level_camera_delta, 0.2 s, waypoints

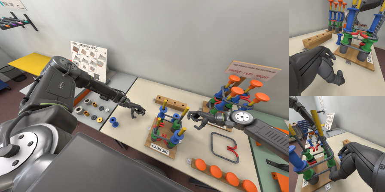R 247 493 212, -69 66 -30, -40 0 92, 23, tips 13 15 91, 13 64 92, 5 37 62, -8 34 56, -18 33 50. L -33 584 292, 28 68 -68, -92 0 -38, 23, tips 13 -14 91, 14 -64 91, 5 -36 62, -9 -34 55, -18 -32 50. Base. Camera 641, 0 78 63, 100 0 0

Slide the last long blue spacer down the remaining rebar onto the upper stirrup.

R491523547500507500501t500500500m500500500l501500500 L440501497503524501501t500500500i500501500m500500500r500500499l501500499 B500500500
